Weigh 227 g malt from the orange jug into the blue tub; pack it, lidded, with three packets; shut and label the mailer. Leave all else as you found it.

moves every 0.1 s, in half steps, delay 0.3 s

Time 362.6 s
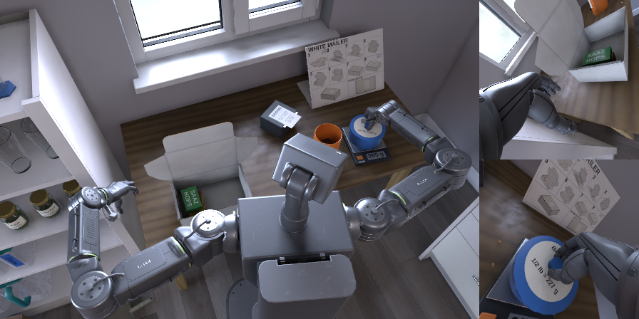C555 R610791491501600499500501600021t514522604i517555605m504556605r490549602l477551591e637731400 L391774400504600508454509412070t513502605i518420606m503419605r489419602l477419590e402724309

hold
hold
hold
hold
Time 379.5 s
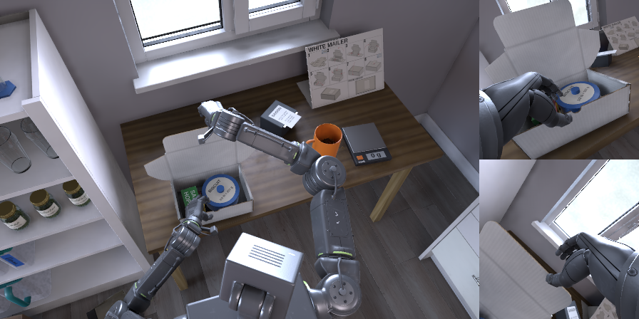C555 R459728445484593532458464583039t512513604i517565605m503565605r489566602l477567592e543719387 L457787399537583542526534410035t513485605i517437605m503437605r489436602l477435592e399789309

R499558503518500509500 Lt500496500i500504500m500505500r500505500l500505500
R498548501529500515500 L501504497t500495500i500504500m500505500r500505500l500505500
R498536496543500522500 Lt500495500i500504500m500505500r500505500l500505500
R499522489555500528500 Lt500495500i500504500m500505500r500505500l500505500
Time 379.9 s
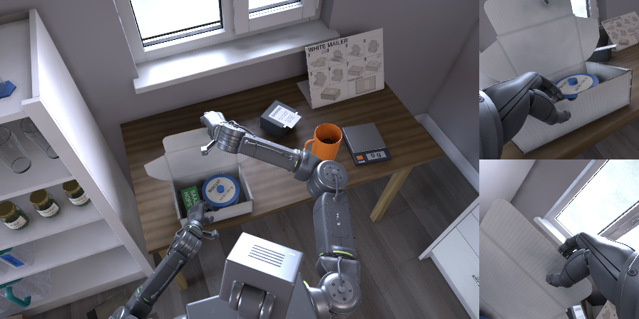C555 R459740446482592536459460582039t512513604i517565605m503565605r489566602l477567592e547726387 L457796400537583542526534410024t513479605i517442605m503442605r489443602l477441592e400792305

R501512479564500532500e532582487 Lt500495500i500504500m500505500r500505500l500505500
R505512463566500533500 Lt500495500i500504500m500505500r500505500l500505500
R510522449566500533500i501500500 Lt500495500i500504500m500505500r500506500l500505500
R510538445558500530500 L500502500t500495500i500505500m500505500r500506500l500505500
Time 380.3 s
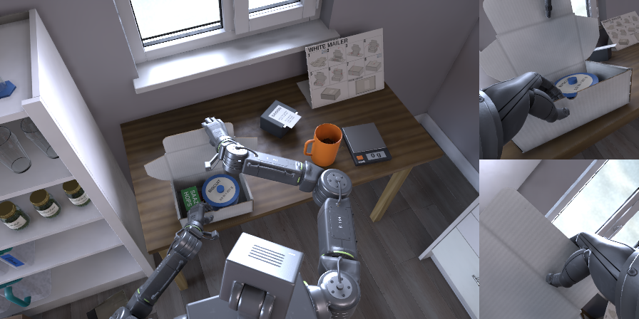C555 R459746446471577557466436568040t512513604i517565605m503565605r489566602l477567592e552737387 L457796400537583542526534410014t513474605i517447605m503448605r489449602l477447592e401792305

R510554451550500527500 L501506502t500495500i500505500m500505500r500505500l500505500
R507570464540498524500t501502500e505584467 L499508503t499494500i500505500m500505500
R510572473531498519500l501497501 L499508503t500496498i500502499m500501499r500503499l500503500
R522554472519498513500l501497501 L500506500t500489495i500504497m500501498
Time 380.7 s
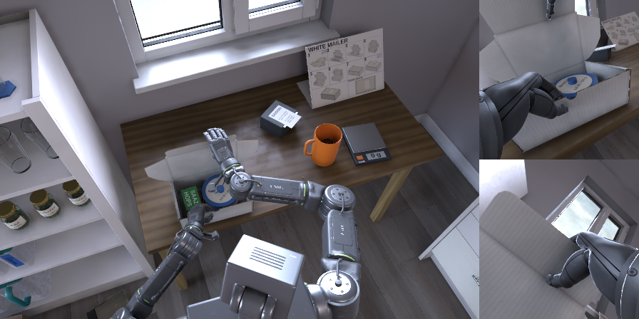C555 R460746438460545580479411539041t512512604i518566605m503565605r489566602l476570591e557752383 L457796399537583542526535410002t513468605i517452605m503454605r489456603l477453592e401792305

R537536470507500506500l501497501 Lt501483492i499507496m501503497r501503499
R542528467490500498500i499499500 Lt500483493i499508497m501504498l500502499
R540532468475502489500t500499500 Ll501502499
R528542476461502483500i499496500m500497500e534486497 Lr500504498
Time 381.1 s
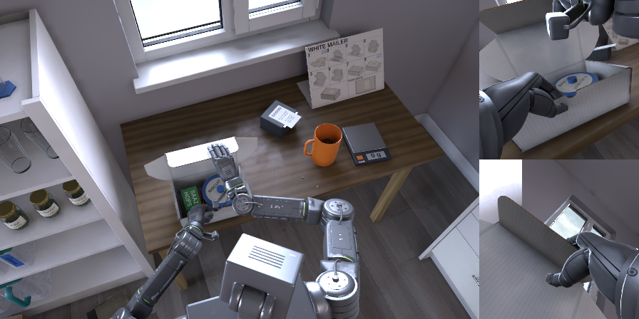C555 R462757433456527586487404524041t513514604i518567605m503566605r489566602l477568592e559764378 L457797399537583542526534410000t514466604i518453605m503455605r489457602l477456592e401792304

R518554487454502477500i499494499m500494499r500496500l499501500e521480503
R510560511460502481500i499492499m500492499e507484506 Lm500505498
R498562529472500487500m499487498r500493500l499501499
R491550542i500498500m500487498r500495499
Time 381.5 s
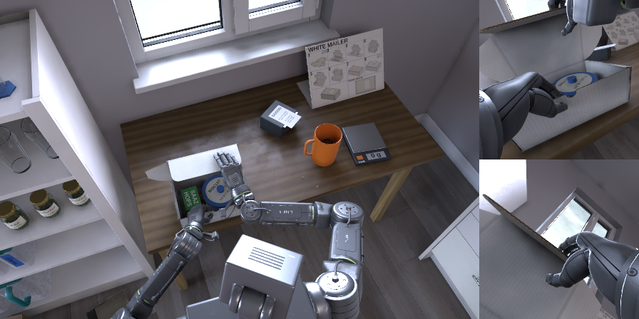C555 R467761427458541581481409536046t512513604i518570606m504573606r490570602l478566592e566765376 L457797399537583542526535410000t514465604i517453605m504455605r489457603l477456592e401792304

R490534540i500501501r500499500
R498506510i500502501m500494500r500501500 L500502500
R511476475r500502500
R526438451i500501500m500503501e529474502
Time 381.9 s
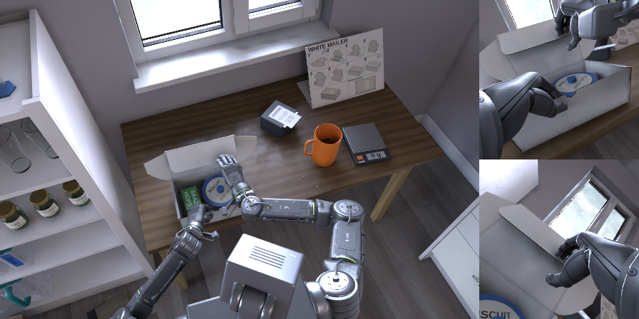C555 R467771431462555574474417549038t512513604i517563605m504563604r490564602l477567591e566764376 L457797399537583542526534410000t514465604i517454605m504456605r489458602l477457592e401792304

R538408449497502499500m500506501e543452507
R560394472494502496500m500507501 Lt499485494m500504498
R580400496489500494500m499506501
R601426519
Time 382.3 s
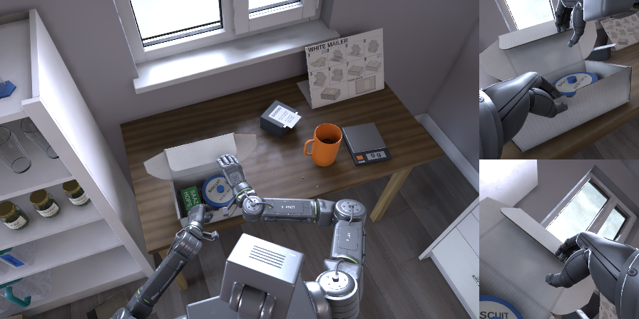C555 R470766427462556574474417550037t512513604i517565606m504560604r490566602l477567591e567763376 L457797399537583542526534410000t514465604i517454605m504456605r489458602l477457592e401792304

R612454527494500496500
R601478528e587458455
R578490521m500499500
R547496511m501498500
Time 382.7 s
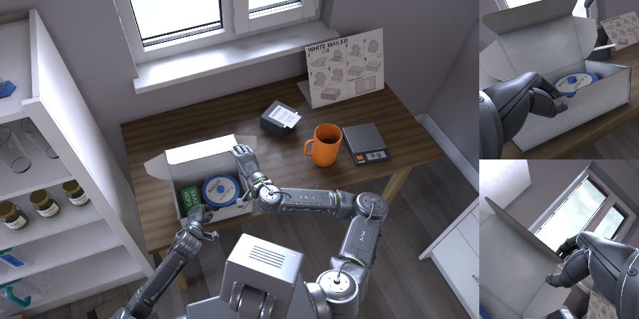C555 R483752427464561571472420554041t512513604i517565605m503567605r490566602l477567591e579752375 L457797399537583542526534410000t514465604i517454605m503456605r489458602l477457592e401792304

hold
hold
Lt498485493l502502499
hold
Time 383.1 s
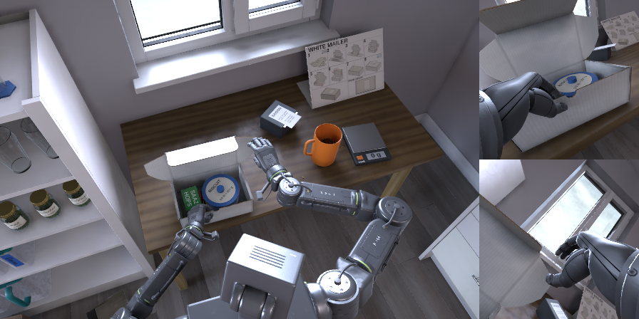C555 R496750431464561570472421555040t512513604i517565605m503566605r490566602l477567591e591746369 L457797399537583542526534410000t514465604i517454605m503456605r489458602l477457592e401792304

hold
hold
hold
R497500499
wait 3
L499500498500500500500
hold
hold
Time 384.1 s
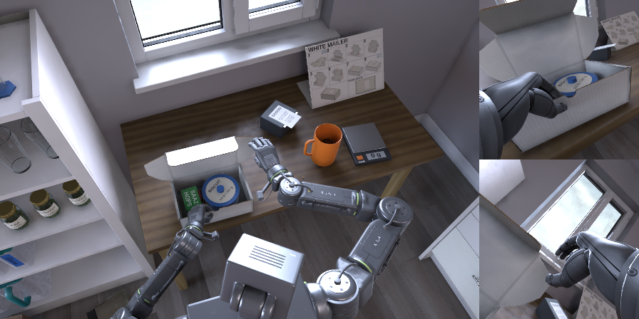C555 R496750431464561570472421555040t512513604i517565605m504565605r490566602l477567591e592746368 L457797400537583542525534410000t513465604i517454605m503456605r489458602l477457592e401792304

hold
L499498498500500500500t498486494i500508497r502505498l501501500
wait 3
R499496503498502501500 Li500507497m500503498r500503498
R499488527492512506500 Lt499493498i500504499m500502499r500502499l500501500
R500478557484524512500 Lt500501500i499500500m501500500r501500500l500499500
R502468594474538521500 Li500499500m500499500r500499500
R503460620469548528500e412486558 L499494498t500501500i500498500m500498500r500498500l500498500
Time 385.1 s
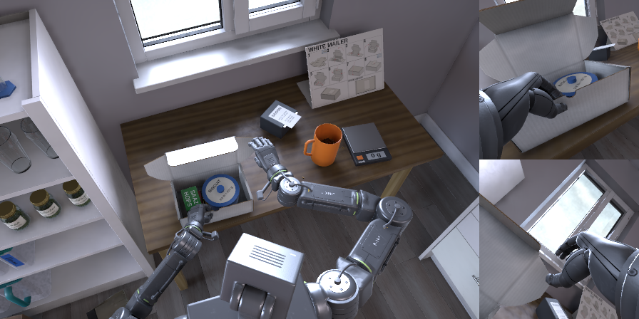C555 R496750431465562570473421555040t512513604i517565605m504565605r490566602l477567591e592746368 L457797400537583542525534409000t513466604i518454605m503456605r490458602l477457592e400792304

R505456634462552533500e401476562 L499470498500498500500t500502500i500498500m500497500r500498500l500497500
R507454638460552536500e393468559 L496444500499498498500t500503500i500497500m500496500r500497500l500496500
R509454633459548541500e389464551 L479438503497498493500t499510500i500491500m500490500r500492499l500488500
R512458625458544544500 L454446506495498485500t499514500i500486500m500489500r500482500l500486500
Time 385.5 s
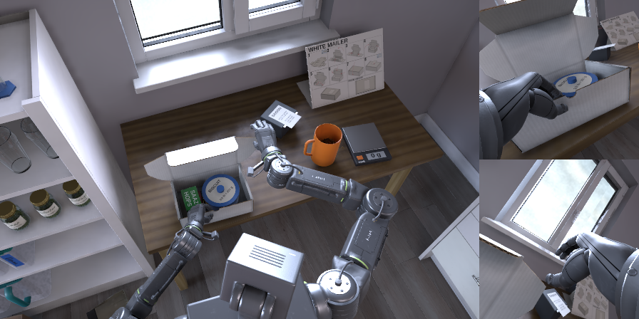C555 R497745448472568567496429570040t512513604i517565605m504565605r490566602l477567591e583745375 L457796400537583542525534409002t514468604i517452605m503454605r490456603l477455592e400792305

R516462610458536548500 L416450510493496470500t499515500i500486500m500486500l500486500
R517470594459526550500 L383450510491494458500m500489500r500490500l500490500
R518478571461514553500 L359448510492490451500r500494500l500492500
R521486554464504554500 L348450511494486445500
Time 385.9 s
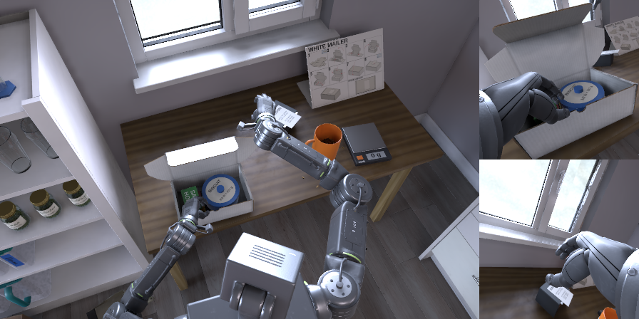C555 R498738471471578556532452582040t512513604i517565605m504565605r490566602l477567591e565739384 L453787401541582540528531409024t513479604i517441605m503443605r490443602l476442592e398789308

R522494534466496555500 L346452519500482443500t500501500
R524502519468488555500 L347454531503480441500
R525512502470480554500 L354460552508480441500
R525520486471472556500 L366464573513482443500
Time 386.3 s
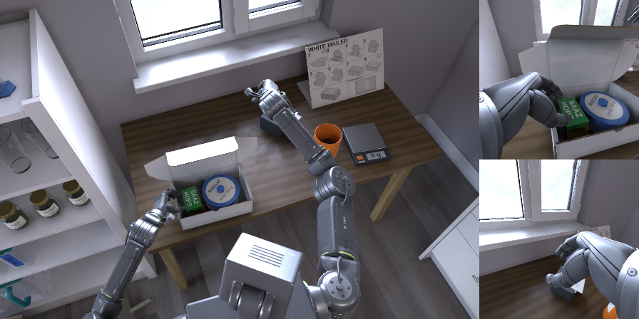C555 R501735483451578540548486587040t512513604i517565605m504565605r490566602l477567591e552733387 L430778403561569540541516410039t512486604i517435605m503434605r490435603l476433592e386781300

R523528469472466555500 L391470588518484448500
R524534456475462556500 L420476593518486454500
R521546440479458554500 L451484580515490466500
R519558427482456552500 L475490560511492477500
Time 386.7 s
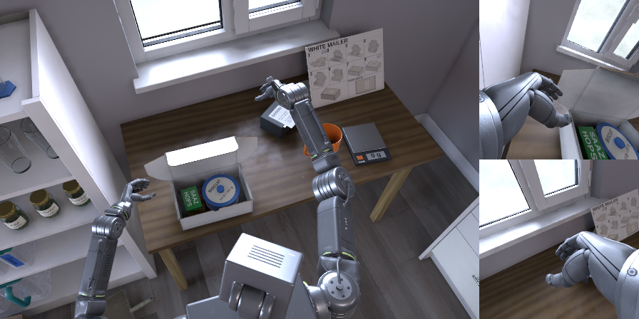C555 R503737483424563518536517592040t512513604i517565605m504565605r490566602l477567591e552733387 L405770413576542550553504416039t512486604i517435605m503434605r490435603l476433592e381776298

R512574413495458546500e557604462 L494496534
R508590408510468540500 L502498514
R504596419529490529500
R501594440542510518500
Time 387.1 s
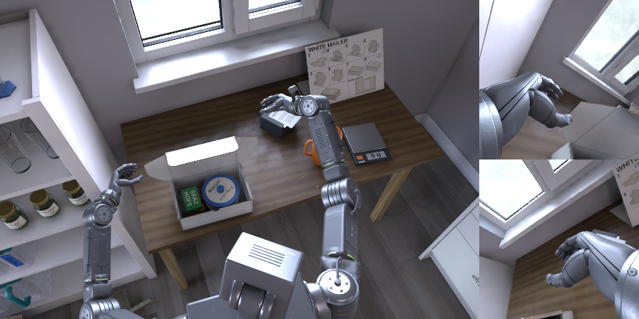C555 R506744472407537491505535593040t512513604i517565605m504565605r490566602l477567591e559744385 L396767426579522557559500419039t512486604i517435605m503434605r490434603l476433592e386777309

R499584461549524510500
R497570475549526506500
R500544485535520504500
R498522492519510502500
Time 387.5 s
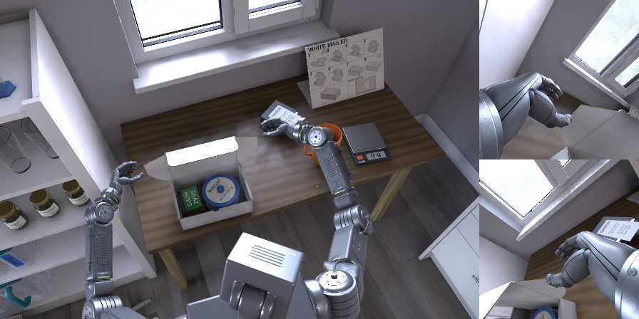C555 R506760461403523492496519598040t512513604i517565605m504565605r490566602l477567591e571765374 L396767427579521558559500419039t512486604i517435605m503434605r490434603l476433592e387778311

hold
hold
hold
hold
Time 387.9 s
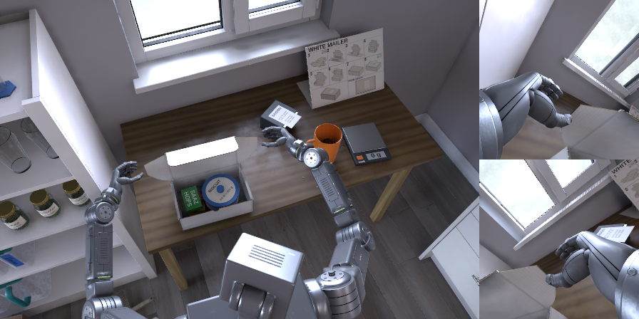C555 R506767459402521507507500600040t512513604i517565605m504565605r490566602l477567591e573777364 L396767427579521558559500419039t512486604i517435605m503434605r490434603l476433592e388778311

hold
hold
R503496497
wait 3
R472498487 L529498504
R444498480 L558498511
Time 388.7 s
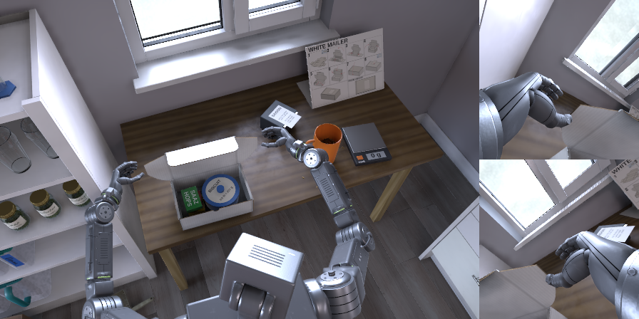C555 R506767459402521507507500600040t512513604i517565605m504565605r490566602l477567591e573777364 L396767427579521558559500419039t512486604i517435605m503434605r490434603l476433592e388778311

R427500476500504500500 L574498516500496500500
R431500479499508498500 L570498518498492501500
R435500484500514496500 L564500519499486503500
R440500486500520496500 L558500520497480503500
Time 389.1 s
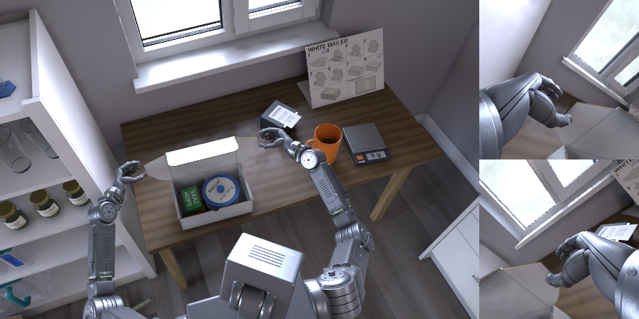C555 R502767457402521507507500600040t512513604i517565605m504565605r490566602l477567591e572778364 L400767428579521558559500419039t512486604i517435605m503434605r490434603l476433592e388778312

R451500490498534492500 L548502517496466506500
R463500491498548490500 L537502514493452508500
R479502492496564486500 L521502503489436510500
R492504488494574487500e379554459 L513502494486426509500e622550529
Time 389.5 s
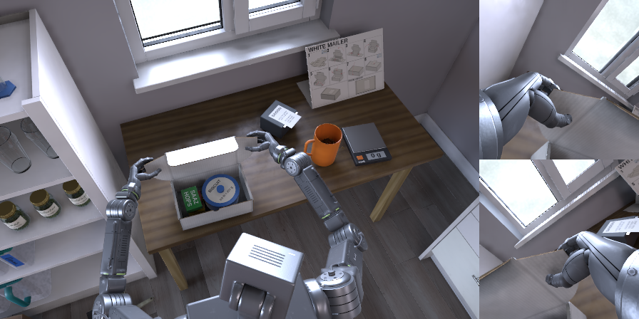C555 R491768455404523513514500599040t512513604i517565605m504565605r490566602l477567591e567781364 L411768432574523563565500424039t512486604i517435605m503434605r490434603l476433592e394782315

R499502474492578488500t500501500e396540462 L517502479488422508500e606536524
R494502459494574492500e418524472 L530502469492426506500l501500499e582522519
R482500447497560495500e440516479 L546500466495440504500i501501500e562514515
R470498441501544497500e456508485 L557498467498456501500e545508512
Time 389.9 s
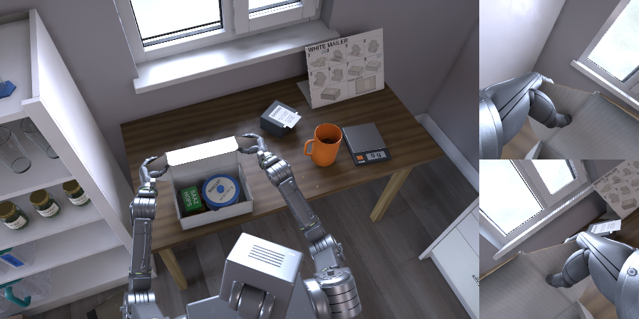C555 R486769454414530542544500590041t513512604i517566605m504565605r490566602l477567591e550791359 L415769434550530581585499448040t512487604i517434605m503434605r490434603l476432592e412791319

R467498438502526499500e466508483 L562498467500474500500e537508505
R467498438500514500500e475512479 L561498465e531510496
R471498437499498498500 L557498460498502501500e520514486
R473496437499486498500 L554496459498514501500e505514478
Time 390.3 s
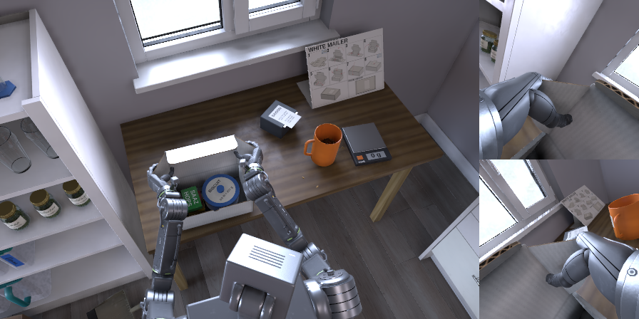C555 R485769447436534569574501568040t513513604i517566605m504565605r490566602l477567591e539794354 L420768429517534593598500482040t512487604i518435605m503434605r490434603l477433591e423795321

R470496445499470498500 L556498469498528501500i499502500e489510476
R465498457500462500500i501496499m500497499 L554498484501538502500m500503500
R470500474500468500500i501493499 L541500494501532502500i499507500m500504500
Ri501492499m500496499 Li500509499
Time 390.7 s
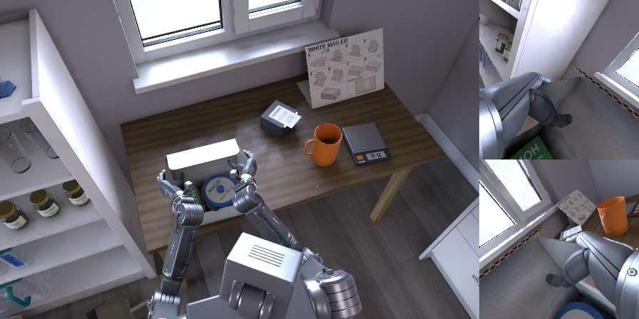C555 R480768437438534571576500565042t513513604i517568606m504568606r490567602l477567591e537797350 L429768423514534593599500485042t512487604i518431605m503432605r490433603l477432591e427797319

Ri500492500m500499500 L508502498498508501500i500509499m500501500
Li501507499m500499500
Ri500495500m500501500 Lm500499500
hold
